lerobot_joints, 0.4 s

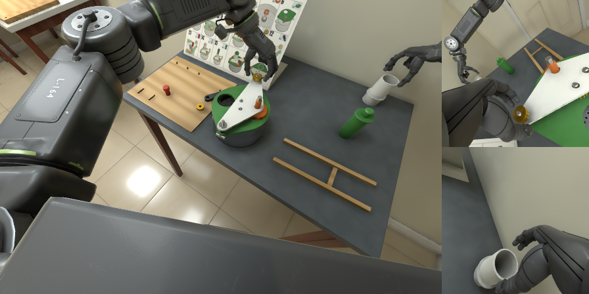R joints 94 45 -103 36 116 -52 -27, 688 -451 110, 0 0 -100, 98 20 0, 63, tips 13 2 104, 20 77 106, 5 77 105, -9 33 55, -18 33 50. L joints 93 13 -91 56 126 -73 -65, 579 -17 140, 0 0 -100, 22 98 0, 41, tips 16 -14 105, 20 -67 105, 5 -67 105, -8 -34 52, -18 -33 46. Torso joints 684. Base. Head 10 60. Camera 121 10 487, 49 9 -87, 17 -98 0
{"right_j1.pos": 94.1, "right_j2.pos": 44.7, "right_j3.pos": -103.4, "right_j4.pos": 36.1, "right_j5.pos": 116.2, "right_j6.pos": -51.7, "right_j7.pos": -27.1, "right_grip.pos": 78, "right_thumb_x.pos": 12.7, "right_thumb_y.pos": 1.5, "right_thumb_z.pos": 104.4, "right_index_x.pos": 19.9, "right_index_y.pos": 76.9, "right_index_z.pos": 105.5, "right_middle_x.pos": 5.1, "right_middle_y.pos": 77.1, "right_middle_z.pos": 105.4, "right_ring_x.pos": -8.7, "right_ring_y.pos": 33.4, "right_ring_z.pos": 55.4, "right_little_x.pos": -17.7, "right_little_y.pos": 33.0, "right_little_z.pos": 50.1, "left_j1.pos": 93.3, "left_j2.pos": 13.3, "left_j3.pos": -91.4, "left_j4.pos": 55.9, "left_j5.pos": 126.0, "left_j6.pos": -73.4, "left_j7.pos": -64.7, "left_grip.pos": 50, "left_thumb_x.pos": 15.7, "left_thumb_y.pos": -13.6, "left_thumb_z.pos": 104.8, "left_index_x.pos": 20.2, "left_index_y.pos": -66.6, "left_index_z.pos": 105.3, "left_middle_x.pos": 4.8, "left_middle_y.pos": -67.0, "left_middle_z.pos": 105.2, "left_ring_x.pos": -7.9, "left_ring_y.pos": -34.3, "left_ring_z.pos": 52.2, "left_little_x.pos": -17.8, "left_little_y.pos": -32.9, "left_little_z.pos": 46.4, "t1.pos": 684.0, "forward.pos": 0.0, "left.pos": 0.0, "turn_left.pos": 0.0, "pan.pos": 10.1, "tilt.pos": 60.0}

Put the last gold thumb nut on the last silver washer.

{"right_j1.pos": 94.3, "right_j2.pos": 44.8, "right_j3.pos": -103.5, "right_j4.pos": 36.3, "right_j5.pos": 116.1, "right_j6.pos": -51.7, "right_j7.pos": -26.9, "right_grip.pos": 78, "right_thumb_x.pos": 12.6, "right_thumb_y.pos": 1.5, "right_thumb_z.pos": 104.4, "right_index_x.pos": 20.6, "right_index_y.pos": 77.1, "right_index_z.pos": 105.5, "right_middle_x.pos": 5.2, "right_middle_y.pos": 77.1, "right_middle_z.pos": 105.5, "right_ring_x.pos": -8.8, "right_ring_y.pos": 33.3, "right_ring_z.pos": 55.4, "right_little_x.pos": -17.4, "right_little_y.pos": 33.0, "right_little_z.pos": 50.2, "left_j1.pos": 102.7, "left_j2.pos": 20.8, "left_j3.pos": -92.6, "left_j4.pos": 67.1, "left_j5.pos": 125.8, "left_j6.pos": -69.1, "left_j7.pos": -45.6, "left_grip.pos": 40, "left_thumb_x.pos": 12.9, "left_thumb_y.pos": -21.8, "left_thumb_z.pos": 103.7, "left_index_x.pos": 19.8, "left_index_y.pos": -62.4, "left_index_z.pos": 105.3, "left_middle_x.pos": 4.9, "left_middle_y.pos": -62.9, "left_middle_z.pos": 104.7, "left_ring_x.pos": -8.0, "left_ring_y.pos": -34.3, "left_ring_z.pos": 54.6, "left_little_x.pos": -17.9, "left_little_y.pos": -32.9, "left_little_z.pos": 50.1, "t1.pos": 682.9, "forward.pos": 0.1, "left.pos": 0.0, "turn_left.pos": 0.0, "pan.pos": 10.1, "tilt.pos": 60.0}
